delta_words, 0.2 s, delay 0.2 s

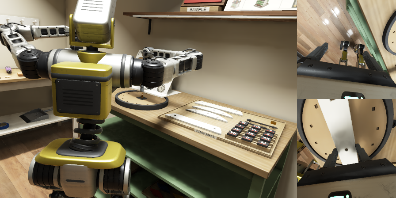R 9 305 1208, 0 100 -1, 68 0 73, 56. L -359 217 1107, 0 100 0, 100 0 0, 110. Base. Camera 388, 2 29 96, 100 -8 0

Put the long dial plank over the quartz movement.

R left 19 down 6 away 17 tipaway 0 close 10 L right 0 B500500500
